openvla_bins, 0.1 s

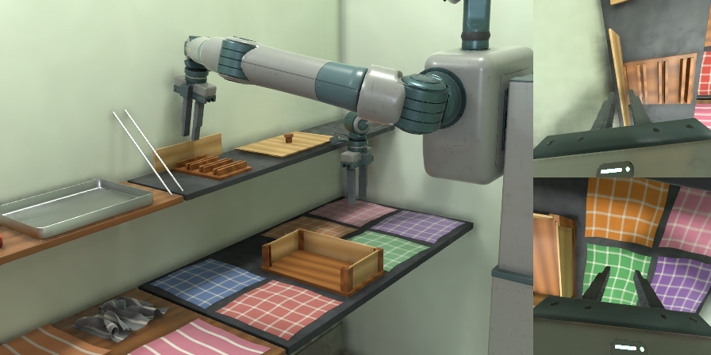R 304 70 2146, 3 96 27, 64 -23 73, 55. L -228 -130 1910, -14 91 40, 77 35 -53, 30. Base. Camera 816, -4 -96 -27

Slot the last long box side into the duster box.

128 128 128 128 128 128 110 128 130 130 128 128 128 61 128 128 128
